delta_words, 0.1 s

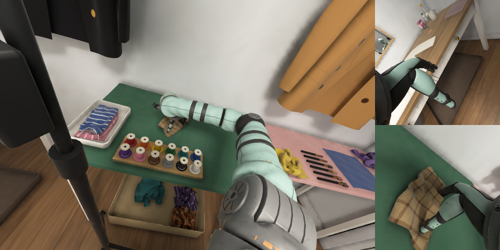R 69 484 551, 0 100 1, 62 -1 78, 81, tips 13 -10 103, 18 89 104, 3 90 105. L -540 329 32, 0 100 0, 89 0 -45, 81, tips 13 10 103, 18 -89 104, 3 -89 105. Base. Head -55 30. Camera 497, 17 63 76, 97 -26 0

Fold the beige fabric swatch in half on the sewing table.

R left 1 down 1 tipaway 0t500500500i500501500m500495501 L right 0 B500500500
